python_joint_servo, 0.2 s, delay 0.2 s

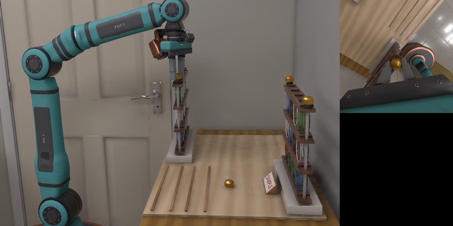R joints -4 -6 82 0 104 -150, 564 36 327, 0 0 -100, -44 -90 0, 28. Camera 1047 -1423 560, -32 92 -23, 95 33 -3
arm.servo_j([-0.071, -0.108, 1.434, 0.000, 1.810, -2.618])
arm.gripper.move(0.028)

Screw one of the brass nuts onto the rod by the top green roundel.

arm.servo_j([-0.071, -0.108, 1.434, -0.002, 1.811, -2.114])
arm.gripper.move(0.001)
